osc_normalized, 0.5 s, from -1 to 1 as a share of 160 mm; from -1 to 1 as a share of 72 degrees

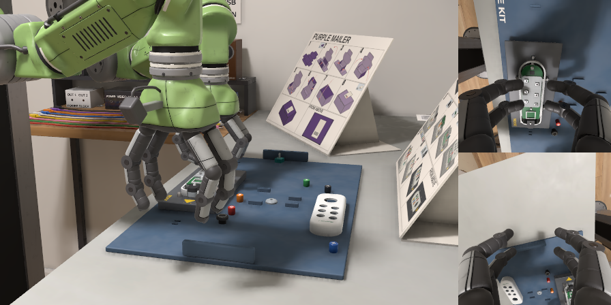R 460 -308 108, 0 0 -100, -97 22 0, 67, tips 18 -42 147, 18 41 147, -18 42 146, -18 -41 147. L 393 30 56, 0 -1 -100, 100 3 0, 32, tips 18 25 130, 18 -24 130, -18 -24 131, -18 24 131. Base. Camera 692 -898 331, -27 93 -25, 96 28 -1

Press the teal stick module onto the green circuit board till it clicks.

[0.000, 0.000, 0.000, 0.000, 0.000, 0.000, -0.06, 0.000, 0.000, 0.000, 0.000, 0.000, 0.000, 0.000, 0.000, 0.000, 0.000, 0.000, 0.000, 0.279, 0.644, 0.031, 0.006, -0.001, -0.011, 0.48, 0.000, -0.001, 0.006, 0.000, 0.000, 0.000, 0.000, 0.000, 0.000, 0.000, 0.000, 0.000, 0.000, 0.000, 0.000]
